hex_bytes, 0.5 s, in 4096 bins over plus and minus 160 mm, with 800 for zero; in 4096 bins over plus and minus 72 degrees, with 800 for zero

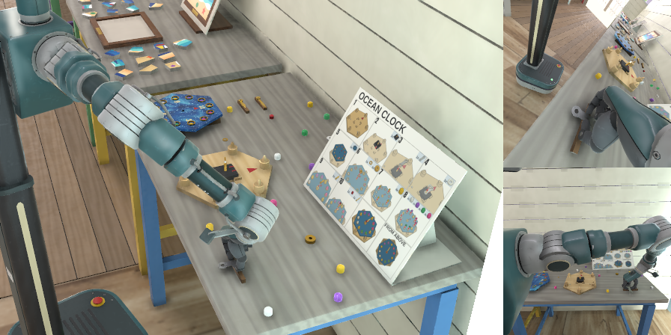R -39 1041 1181, 2 100 -1, -38 2 92, 4, tips 18 33 107, 18 59 108, 6 43 70, -9 40 62, -20 39 56. Base. Camera 1049, 0 55 83, 100 0 0

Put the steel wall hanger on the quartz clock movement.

7359E35DA7FB7FC800FFF8008008008008008008018077DC7FA8057E37F680E7D4800800800
